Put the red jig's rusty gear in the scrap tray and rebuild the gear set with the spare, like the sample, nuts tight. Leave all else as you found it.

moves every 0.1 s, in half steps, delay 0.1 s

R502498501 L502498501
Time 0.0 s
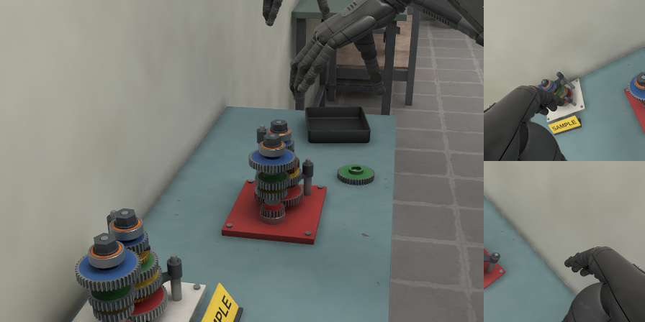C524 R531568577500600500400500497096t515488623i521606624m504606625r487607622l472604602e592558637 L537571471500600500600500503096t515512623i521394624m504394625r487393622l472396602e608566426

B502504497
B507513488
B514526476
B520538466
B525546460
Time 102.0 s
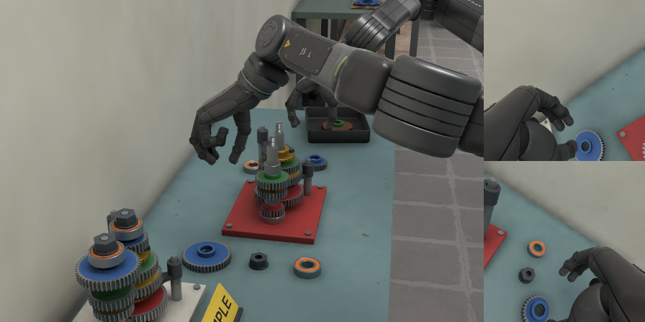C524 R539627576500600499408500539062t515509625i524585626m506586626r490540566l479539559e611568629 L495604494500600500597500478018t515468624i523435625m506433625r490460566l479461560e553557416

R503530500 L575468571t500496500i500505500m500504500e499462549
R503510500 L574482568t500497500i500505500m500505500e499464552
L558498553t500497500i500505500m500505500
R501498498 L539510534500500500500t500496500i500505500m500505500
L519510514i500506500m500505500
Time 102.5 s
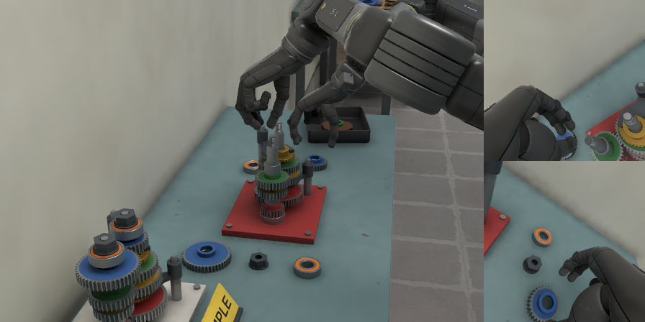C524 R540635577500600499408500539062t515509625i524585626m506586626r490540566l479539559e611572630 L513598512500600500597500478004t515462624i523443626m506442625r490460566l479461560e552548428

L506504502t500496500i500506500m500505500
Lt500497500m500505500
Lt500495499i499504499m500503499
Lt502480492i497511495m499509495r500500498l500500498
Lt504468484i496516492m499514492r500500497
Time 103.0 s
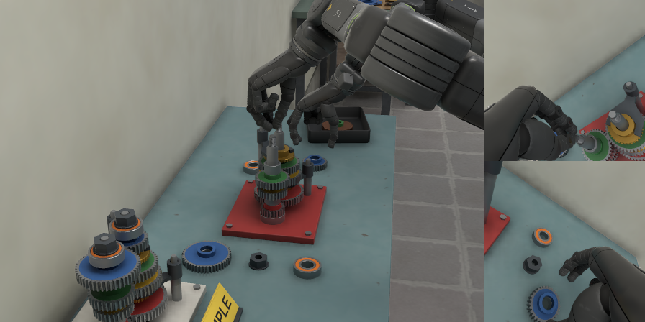C524 R540635577500600499408500539062t515509625i524585626m506586626r490540566l479539559e611572630 L515599513500600500597500478000t515458625i524449626m506448625r490460566l479461560e552548428

Lt503476488i497513494m499510494l501500497
R500498497 Lt503486494i499509496m501505497r500500497l501499497
L501500496t502496498i502504499m502500500r500500497
Lt500501500i500501500m501499501r500500497l500500498
Li500501500r500500497l500500498
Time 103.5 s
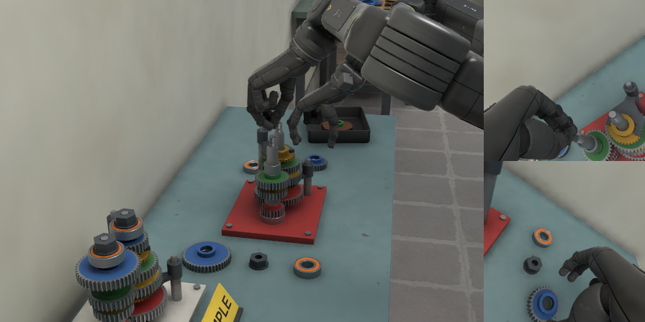C524 R540635577500600499408500539062t515509625i524585626m506586626r490540566l479539559e610572630 L515599513500600500597500478000t515455623i524450625m506449624r490460561l479460556e552548428

Lt500499499m499500500r499499498
Lr499498499l500499499
R503504500 L493502490t500503500i500497500m500496501r500499501
R506518499503500500500 L476510475t499522504i503480504m501478504r500500502l500500502
R506534499e491506496 L456520455t500542503i503461503m501463503l500501504
R504544498e490516497 L438530436t500546500i500458500m500462500r500501506
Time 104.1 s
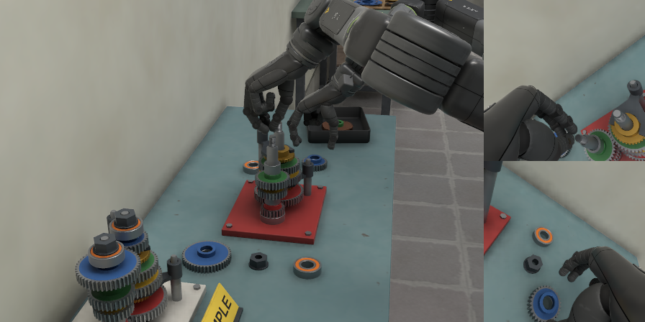C524 R541638577500600500408500539062t515509625i524585626m506586626r490540566l479539559e609573630 L511601510500600500597500478015t514467626i526438628m506436628r490459560l479459555e552551425

R501542498e490520497 L426536422m500473497l500500503
R503540500e491520498 L423544420t501515497i497485496m500485497l500500502
R501524498 L426548425t501504499
L436564432
R503500500 L449582445e496546475
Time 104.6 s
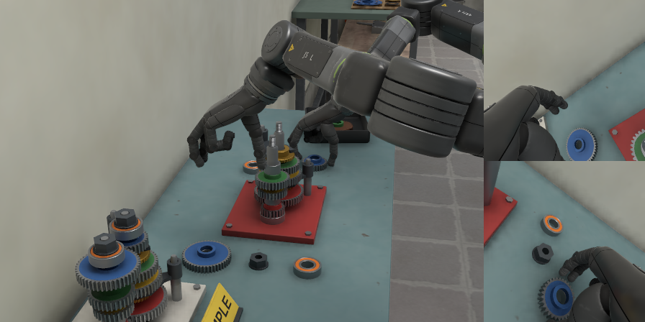C524 R541647577500600500408500539062t515509625i524585626m506586626r490540566l479539559e608576629 L493612492500600500597500478090t515506624i524401625m506401625r490460566l478460559e552562414

L461596459l501501501e494542485
L476592475
L490574487
L498544496
L501520498
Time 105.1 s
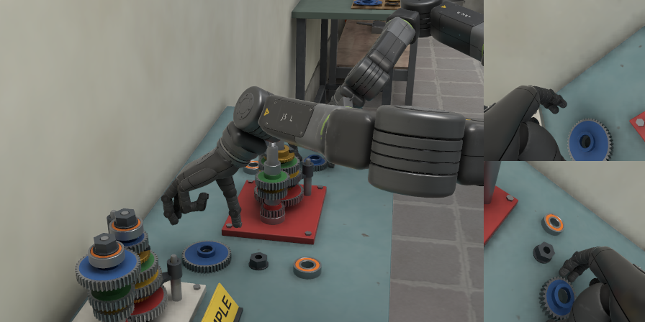C524 R541647577500600501408500539062t515509625i524585626m506586626r490540566l479539559e608577630 L485632484500600500597500478090t515506624i524400625m506400625r490460566l479461560e550570412

hold
hold
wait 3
L503496502
hold
hold
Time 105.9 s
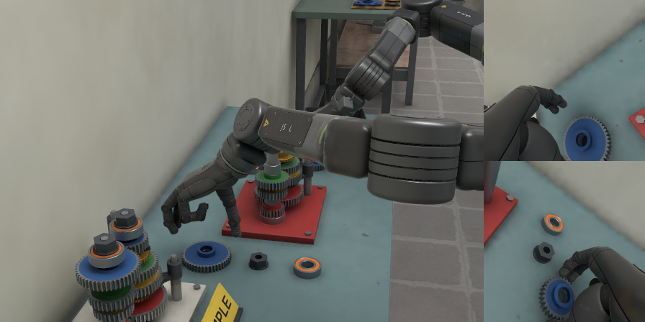C524 R541647577500600501408500539062t515509625i524585626m506586626r490540566l479539559e608577630 L485635484500600500597500478090t515506624i524400625m506400625r490460566l479461560e550571412

hold
L501512498
L501528498
L501542498
L500546500
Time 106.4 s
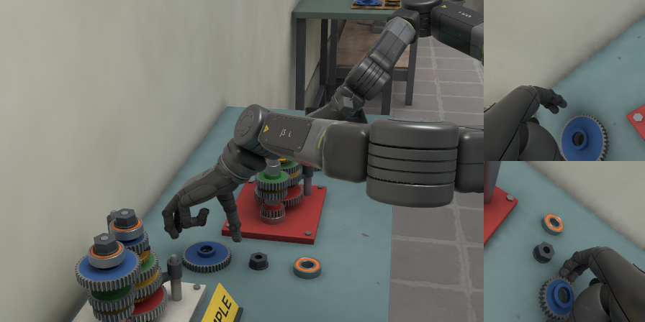C524 R541647577500600501408500539062t515509625i524585626m506586626r490540566l479539559e608577630 L485638484500600500597500478090t515506624i524400625m506400625r490460566l479461560e549572412

L501542498
L501534498e496512505
L503516500
L503504500
hold
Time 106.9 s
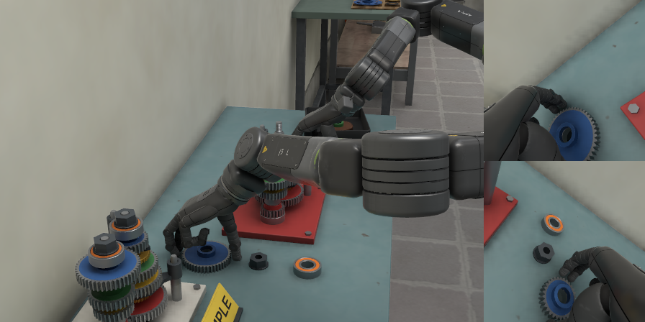C524 R541647577500600500408500539062t515509625i524585626m506586626r490540566l479539559e608576630 L485647484500600500597500478090t515506624i524400625m506400625r490460566l479461560e548576413

hold
hold
L502498501t500495500i499506500m500505500
L502500501
L503502500i500506500m500505500
Lt500496500i500506500m500505500
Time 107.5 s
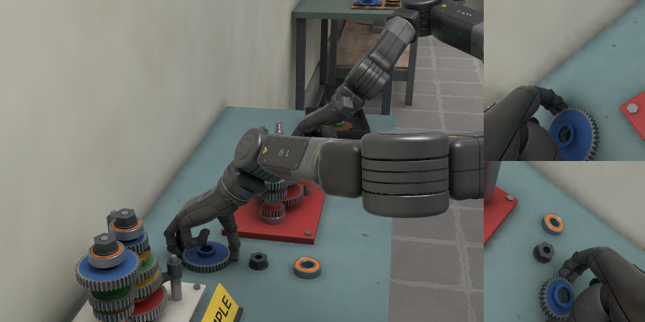C524 R541647577500600501408500539062t515509625i524585626m506586626r490540566l479539559e608576629 L485647485500600500597500478081t515501625i523406625m506404625r490460566l479461560e548576413

Lt500495500i500506500m500505500
Li500501500m500505500
Lt500499500i500502500m500501500
Lt500485501i499509501m500507500r500500499l500500499
Lt501470499i499517501m500514499r500500497l500500497
Lt502460495i499522499m500519497l501500497
Lr500500497
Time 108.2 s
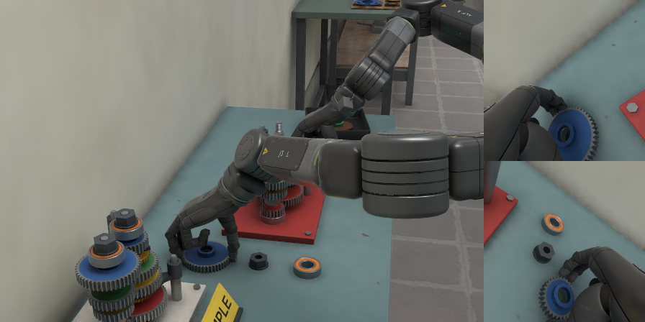C524 R541647577500600501408500539062t515509625i524585626m506586626r490540566l479539559e608576630 L485647484500600500597500478073t516498625i524409626m506409625r490460564l479461558e548577413

Lm500519497r500500497l501499497
Li498521499
L500486500r500500497
L500464500t502461495r500500497l500500498
L502432501
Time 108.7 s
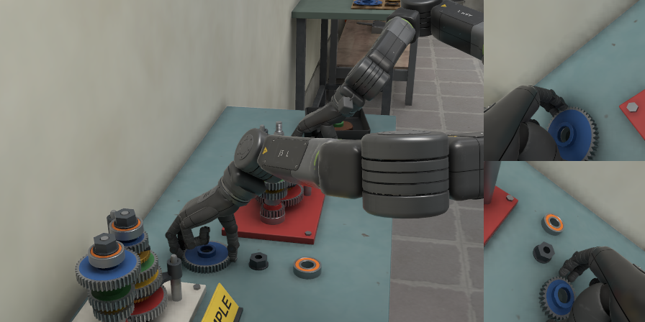C524 R541647577500600501408500539062t515509625i524585626m506586626r490540566l479539559e608576630 L485647484500600499597499478073t515497625i524410625m506409625r490460560l479460554e548577413

L506402502r500499497l500500498e511456496
L511384506e514450495
L513380512e510452500
L520386520r499499499l500499499e511454506
L528392529e508450516
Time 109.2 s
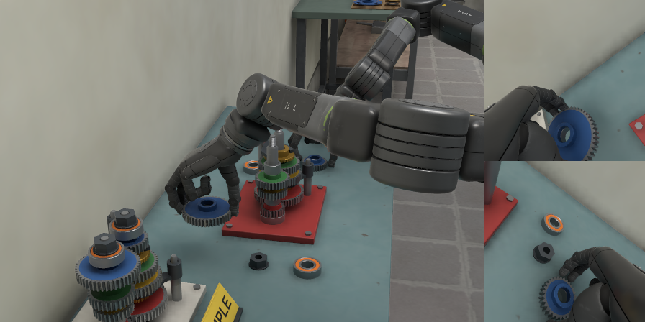C524 R541647577500600501408500539062t515509625i524585626m506586626r490540566l479539559e608576630 L487623486500600500597500478073t515497625i524410625m506409625r491459557l479460552e551567412

L541398538e508450519
L551410548r500498499l500499499e506452525
L561424558e503456532
L570438567e501458538
L575458571e499462544
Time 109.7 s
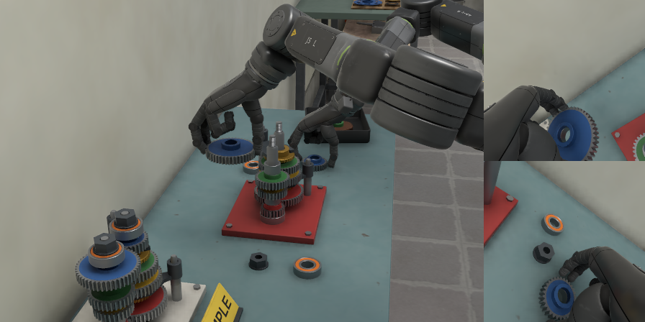C524 R541647577500600501408500539062t515509625i524585626m506586626r490540566l479539559e608576630 L500600499500600500597500478073t515497625i524410625m506409625r490457556l478458551e553553419

L578470573e499464549
L566488562e498474543
L548504543e496486532
L526508522
L512504507
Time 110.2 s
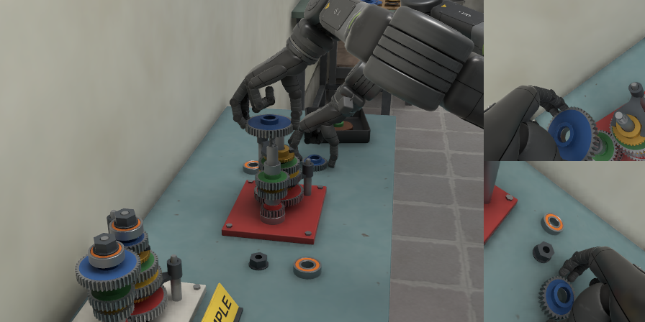C524 R541647577500600500408500539062t515509625i524585626m506586626r490540566l479539559e608576630 L514598512500600499597500478073t515497625i524410625m506409625r490457556l478458551e553548427

hold
hold
hold
L503502500
L502514501
L502526501
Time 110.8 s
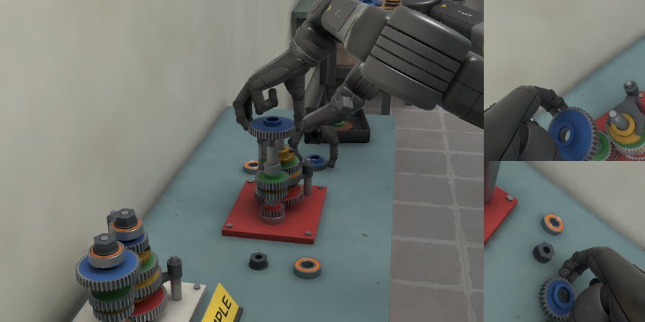C524 R541647577500600500408500539062t515509625i524585626m506586626r490540566l479539559e608576630 L515600513500600500597500478073t515497625i524410625m506409625r490457556l478458551e552548428

L503534500
L502542497
L502546497
L501542498
L503532500e493512502
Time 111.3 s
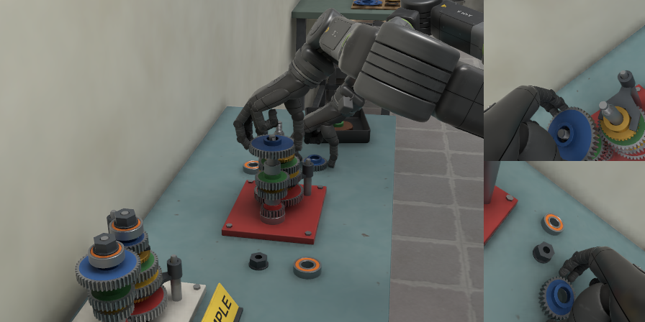C524 R541647577500600500408500539062t515509625i524585626m506586626r490540566l479539559e608576630 L515610513500600499597500478073t515497625i524410625m506409625r490457556l478458551e550552429

L503518500t504461495e497504500
L503504500502500501500
hold
hold
R501500498t500502500i500498500m501497500 Lt502470498i498516500m500514499
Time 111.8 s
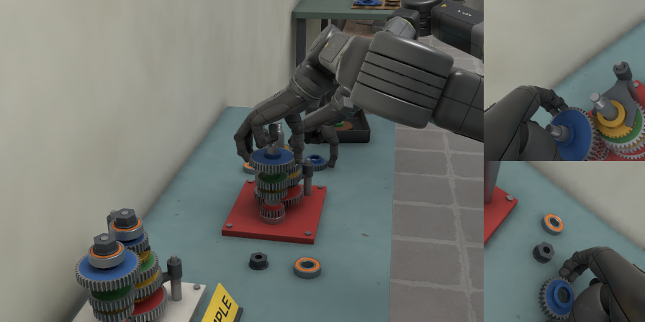C524 R541647577500600500408500539062t515509625i524585626m506586626r490540566l479539559e608576629 L515615513500600500597500478073t516497625i524410625m506409625r490457556l478458551e549554429

Rt500505500i500496500m501495500 Lt501490500i499505500m500505500
Lt500501500i500499500m500499500
Rt500504500i500495500m500494500 Lt500501500m500499500
Rt500504500i500495500m500494500 Lt500501500i500498500m500498500
Rt500504500i500495500m500494500 Lt500501500i500498500m500498500
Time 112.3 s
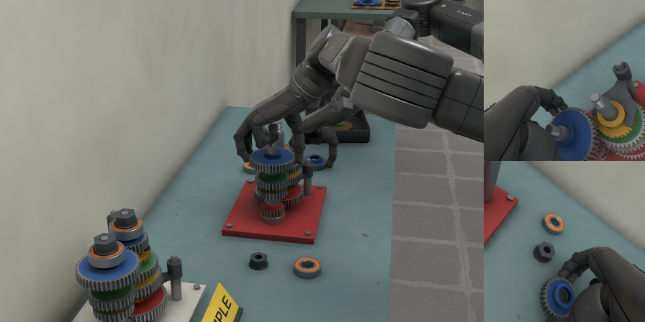C524 R541647577500600500408500539053t515513625i524581626m507580626r490540566l479539559e608576629 L515615513500600500597500478077t515500625i524408625m506408625r490457556l478458551e549554429

Rt500504500i500495500m500499499 Lt500505500i500493500m500494500r500501501l500501501
Rt500499500i500498500 L502492497t500506500m500494500r500501502
Rt501510499i499495499m500493498r500500499l500500499 L502474497t500504500r500502506l500501504
Rt502521496i499490498m499488497r500500497l500500497 L502450497m501498500r500501504l500501504
R503498500t502530493i498486497m499484496 L502422494r500501503l501501506
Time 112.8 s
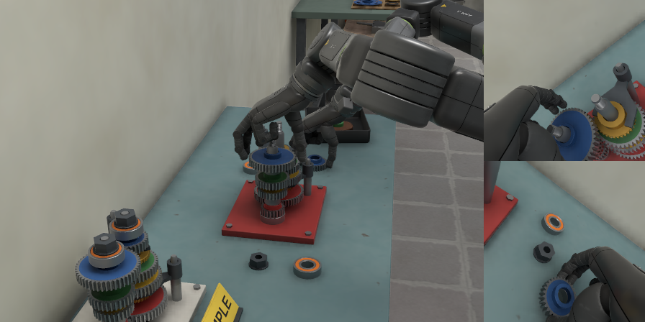C524 R541647577500600500408500539048t515514625i524577626m507578625r490540566l479539559e608576629 L515613513500600500597500478089t515506624i524401625m506401626r490458558l478459552e549554429

R503494500r500500497 L505410486r500502503e523464490
R501472498t502530493i498485497m500484496r500500497l501501498 L516440455r500502503l501501504e528476459
R500444497l501501498 L529486422r500501503l500500502e529502427
R498412493r500500497l501501498 L534522401r500500502e532524404
R497390488r500501497l500500498 L534538398l500500501e534534403
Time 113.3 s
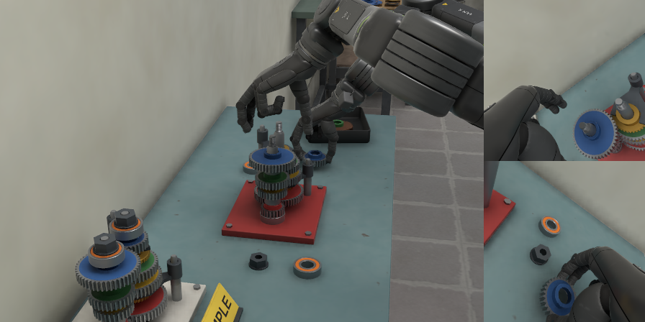C524 R541643577500600500408500539045t515516624i524576625m506576625r490540561l479540555e609574630 L517599505499600500597501478089t515505625i524401625m507401626r490461564l479461559e555548420

R492380477 L534548403r500499501
R488384466r500501497l500500498 L533558412r500499501
R480394450500498500500 L529572422r500499501
R472404434500496500500 L525584434
R465420419500492500500t502530492r500501499l500501499 L517594450e520548460
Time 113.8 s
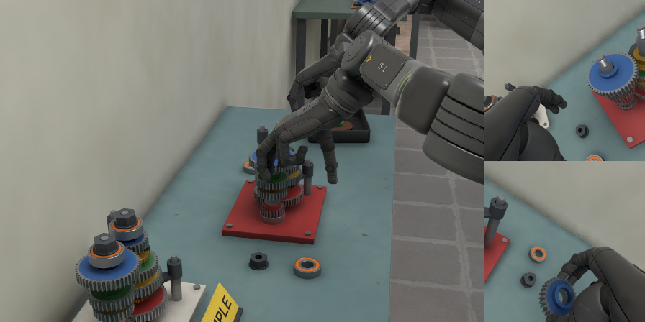C524 R538616571500600500408500538045t515516625i524575625m506576626r490541557l479540552e607562625 L525612482499600501597501478089t515505625i524401625m507401626r490460565l479461560e564560397

R459436407500488500500e443454433 L512598467e508546473
R456454402500486500500e439462425 L508580483e498536489
R455466397499486502500r499501499l500501499e437472418 L506558495
R454476394499488502500 L504530498
R456482398499490502500
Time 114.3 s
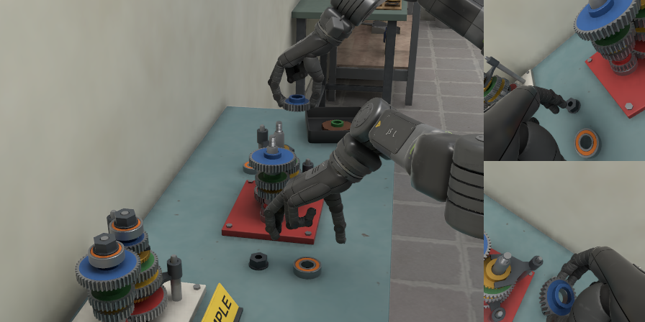C524 R527602548500600501404500529045t515516624i524576625m506576626r490542556l478541551e592551608 L527634474500600500597500478089t515505625i524401625m507401626r490460566l479461560e566570391

R465488417499492502500 L502498501500500500500
R474490441499494502500
R487494470499496502500
hold
Rt501529493r500501500
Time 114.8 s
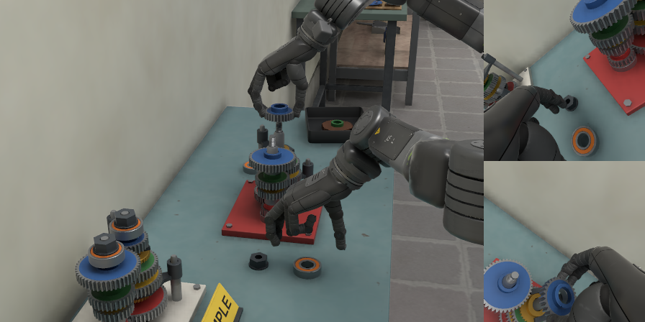C524 R518599529500600500403500523045t515516624i524576625m506576626r490543556l478542551e582550593 L527635474500600500597500477089t515505625i524401625m507401626r490460566l479461560e565571391

hold
hold
hold
hold
R504496505
hold
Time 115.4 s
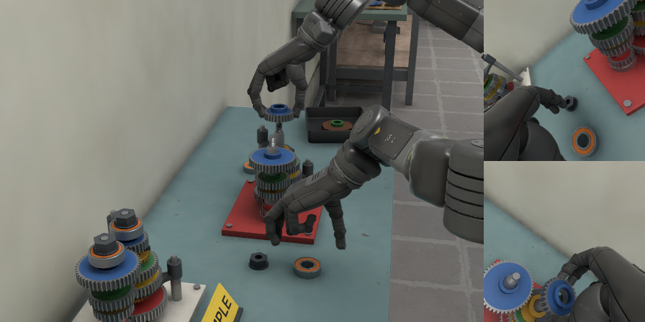C524 R518599529500600500403500523045t514516624i524575625m506576626r490543556l478542551e582550593 L527635474500600500597500478089t515505625i524401625m507401626r490460566l479461560e565571391

hold
hold
R503506500 L502512501t500498500i500503500m500502500
R503516500 L502526501t500492500i500509500m500508500
R503528500 L502540501t500489500i500512500m500511500
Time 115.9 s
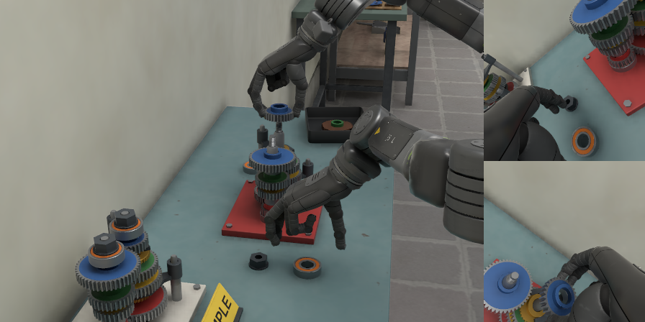C524 R518600529500600500403500523045t514516624i524575625m506576626r490543556l478542551e582550593 L527636474500600500597500478089t515505625i524401625m507401626r490460566l479461560e565571391

R502534501 L502544501t500489500i500512500m500511500
R502542501 L503542502t500490500i500505500m500511500
R503548502 L503532502t500497500i500505500m500505500
R503544502 L503516502t500497500i500503500m500504500
R504536501 Lt500502500i500501500m500501500
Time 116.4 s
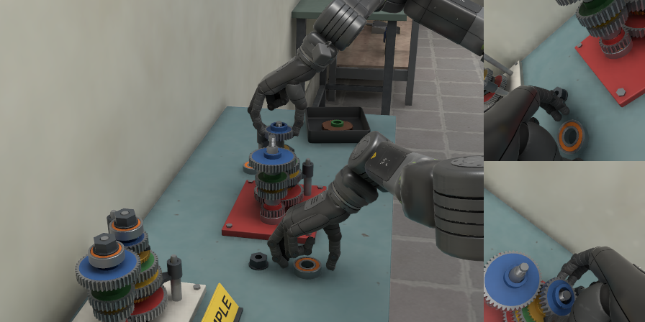C524 R518610529500600500403500523045t514516624i524575625m506576626r490543556l478542551e580555594 L527646474500600500597500478060t515491625i524415625m507416626r490460566l479461560e563576393

R502518501 Lt500493500i500503500m500505499r500500499l500500499
Lt500499500i500501500m500501500r499500500l501500500
Lt500495500i500503500m500503500
Lt500501500i499500500m500499500r500500501
L502498501i500499500m500499500
R503498502t501515498i499493499m500492498 L502500501t500496500i500505500m500505500
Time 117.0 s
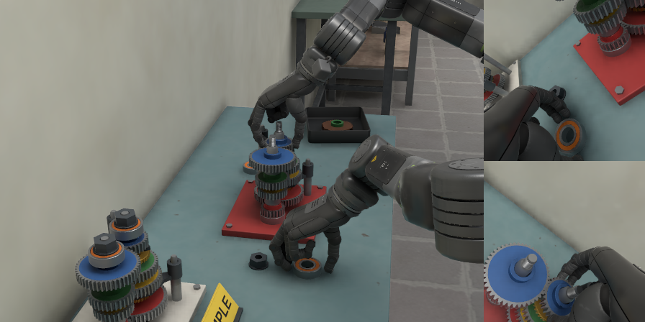C524 R518615529500600500403500523045t514516624i524575625m506576626r490543556l478542551e579557594 L527647474500600500597500478053t515487625i523419625m506420625r490460566l479461560e563577393

Rt500501500i500500501m500499500 Li500505500m500505500
Rt500499500i500501500m500501500 L502500501i500505500m500505500
Rt500499500i500502500m500502500 Lt500495500i500505500m500505500
Rt500499500i500502500m500502500 Lt500495500i500505500m500505500
Rt500498500i500503500m500503500 Li500505500m500505500
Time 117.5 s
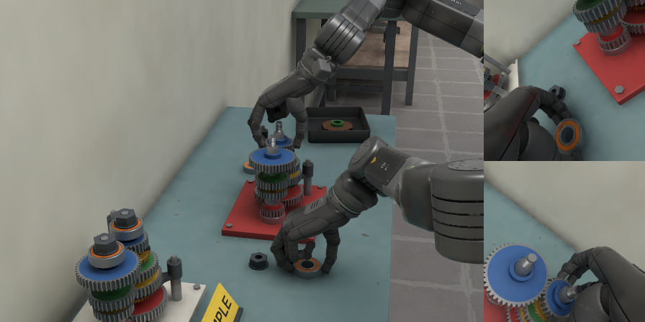C524 R518615529500600500403500523050t514513624i524578626m506578626r490543556l478542551e579557594 L527647474500600500597500478043t515483625i524425625m506425626r490460566l479461560e563577393

Rt500493500i500508500m500508500r500498503l500498503 Lt500492499m500504499
R502496501t501494500i500507500m500507500r500499503l500499503 Lt502475494i499511498m499511496r500500497l500500498
R502482501t501496500r500498507l501498506 Lt503460486i498518495m499518493l500500497
R503458500t501500500r500500504l501499503 Lt504457483i498521494m499520492r500500497
R502432504 Lt504459484i498522493m500521492r500500497l501500497
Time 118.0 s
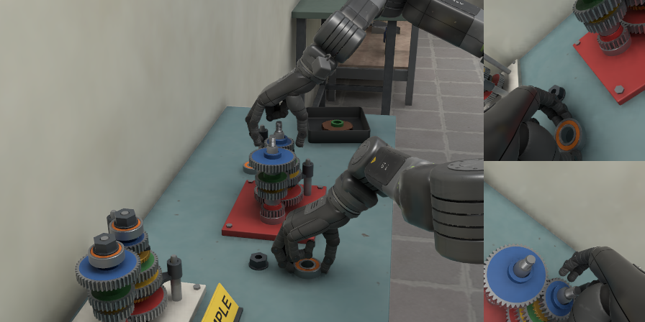C524 R518612529500600500403500523063t515507624i524585626m506586626r490541562l478540556e580556594 L527648474500600500597500478038t516480624i524427626m506427625r490460563l479461557e563577393

R499408512r500500502l500500502e521458498 Lt502468489i498518495m500517494r500500497
R493420537 Lt502469490l501499498
R483466572r500500502 Li497517496r500500497l500500498
R475512601r500500502l501500502 L502482501l500500498e502486504
R471534613 L500458503
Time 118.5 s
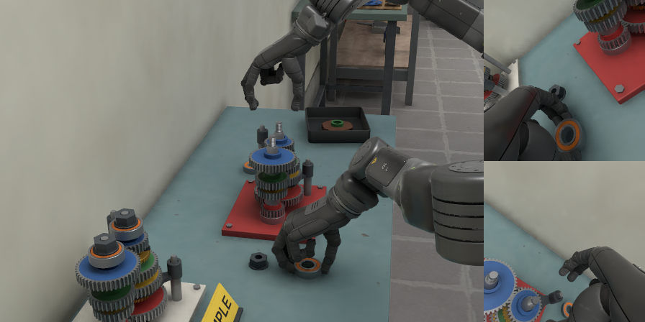C524 R516599538500600500403500523063t515508624i524585626m506586626r490541564l478540558e585551597 L527647474500600500597500478038t515481624i524427625m506427625r491460560l479460554e563577393

R473540610500500500500 L501426506t503466489i498518495m499517494r500499498l500499498
R475548604r500499501l500499501 L501400506t503468491i498517496
R477558595 L498382513t503466489i498518495e511448506
R479574584 L494380525t504462487i498521495m500519493r499499499l500499499e500440523
R484590568 L488386543t504458484i498523493m500521492e487436540
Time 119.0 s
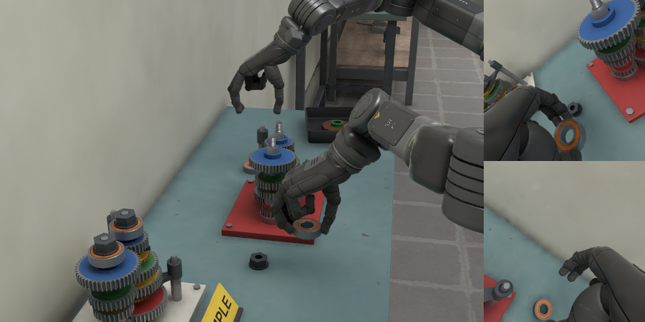C524 R509612564500600500403500523063t515508625i524585626m506586626r490540566l478539560e591561612 L527626476500600501597500478038t515481624i523427625m505428625r491459557l479460552e565569392

R487600550m500499500 L481396558t505456483i498524493m500522492r499499499l500499499
R492594531 L477408575r500499499
R498576516 L471424588
R502546504 L469442599
R504520501 L467460605500500500500e461460606
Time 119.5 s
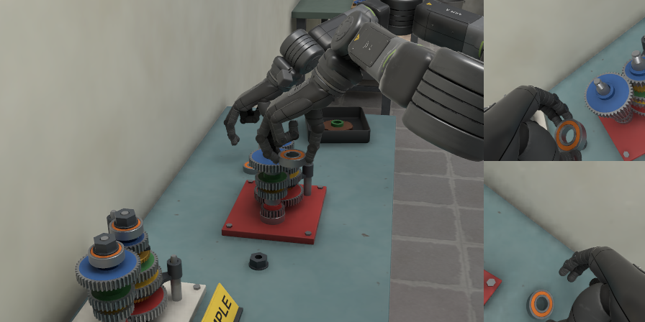C524 R506634574500600500403500523062t515508625i524585626m506585626r490540566l478539560e592572617 L521604493500600500597500478038t515481624i525428625m506428625r490458556l478458551e560554407

L468474596
L475484576
L484492548
L494496521
hold
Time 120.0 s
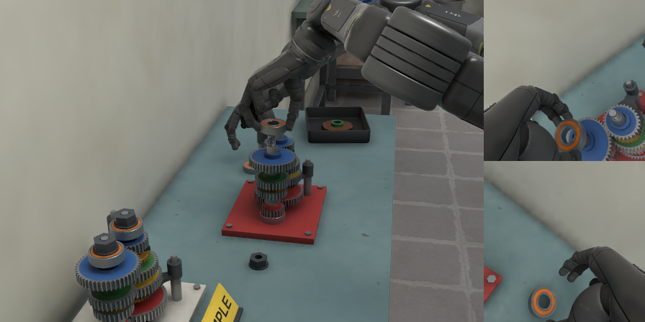C524 R506635574500600500403500523062t515508625i524585626m506585626r490540566l478539560e592574618 L515599513501600500597499478038t515481624i525428625m506428625r490458556l478458551e552548428

hold
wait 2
L501498498
R500498497 L501498496
R501498496
hold
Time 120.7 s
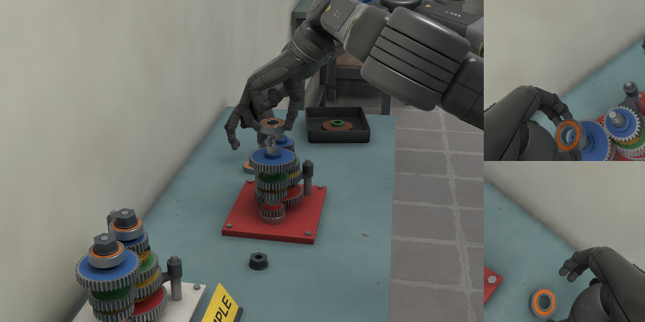C524 R506635574500600500403500523062t515508625i524585626m506585626r490540566l478539560e592574618 L514599513500600500597500478038t515481624i525428625m506428625r490458556l478458551e552548428

L501498498
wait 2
R503510500t500502500i500499500m500497500 L501508498t506454481i496524492m500522491r500499500
R503526500t500504500i500497500 L502520497t506453480i496525492m499523491
R503542500 L502532497
R501544498t500504500i499499500m500497499l501500499 L501538498
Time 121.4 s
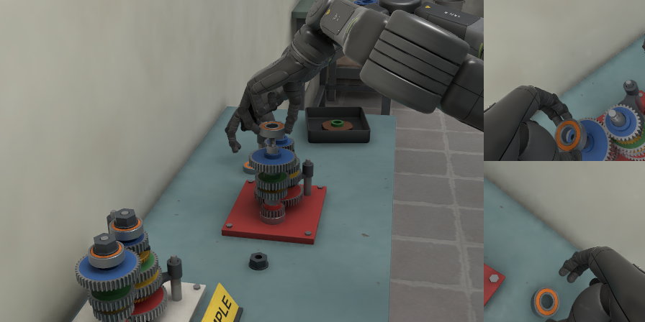C524 R506639574500600500403500523058t515510625i524584626m506583626r490540566l478539560e591576618 L514602512500600500597500477038t516481624i523427625m506428625r490457556l478458551e551550428

R501540498t500512499i499495499m500493498r500500498l501501498 L501534498
R503532500t499500500i500499500m500500499r500500501l501500500e495510496 L503526500e496506502
R503518500t500498500r500500501 L504520498
Rt500494500m500504501r500500501l500500501 L504526498
R501500498 L502534497t503453480
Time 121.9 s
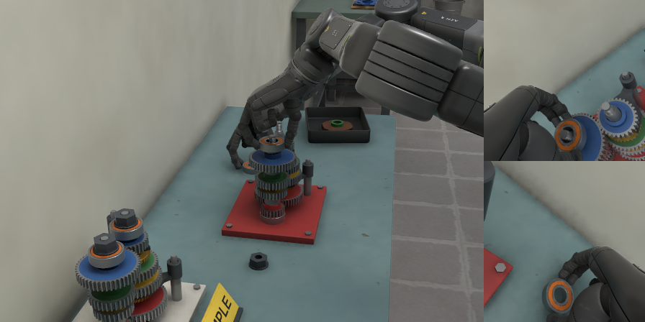C524 R507647574500600500403500523051t515515624i524581626m506580625r490540566l479539559e590579617 L514608513499600501597501477037t517480624i523427625m504429625r490457556l478458551e550551428

Rt500499500 L504538498
L503524500
L503506500
L503500500
L503496500
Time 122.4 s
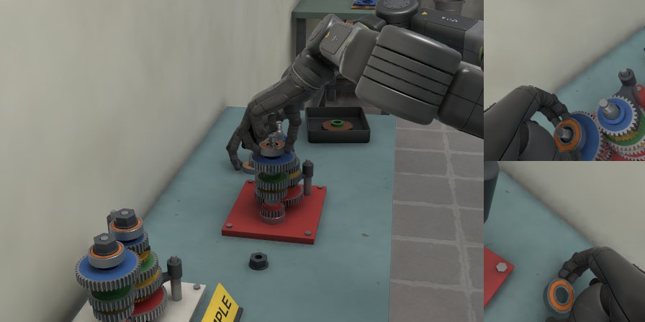C524 R507647573500600500403500523055t515512624i524582626m506582625r490540566l479539560e590579617 L514610512499600501597501478037t516481624i523428625m504430625r490457556l478458551e550553428

L504496498
hold
L503496500
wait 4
L504496501
hold
hold
Rt500505500i500495500m500495500 L504494501t502474493i499513497m501512496
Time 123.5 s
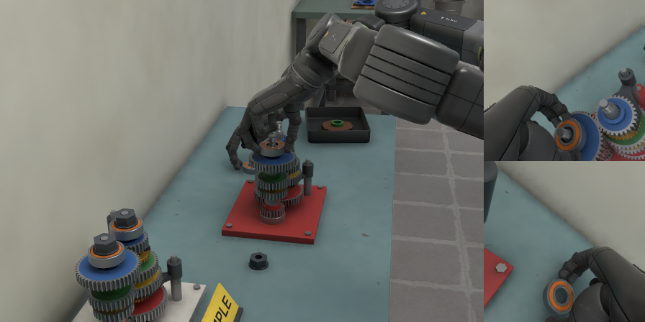C524 R506647573500600500403500523055t515512624i524582626m506582625r490540566l479539560e590579617 L514610512500600500597500478037t516481624i523427625m504429625r490457556l478458551e550552428

R503500500 Lt501500500i500501500m500501500
Rt500505500i500495500m500495500 Lt500501500i500499500m500499500
Rt500504500i500494500m500495500 Lt500501500i500499500m500499500
Rt500504500i500494500m500495500 Lt500501500i500499500m500499500
Rt500504500i500494500m500495500 Lt500502500i500498500m500498500
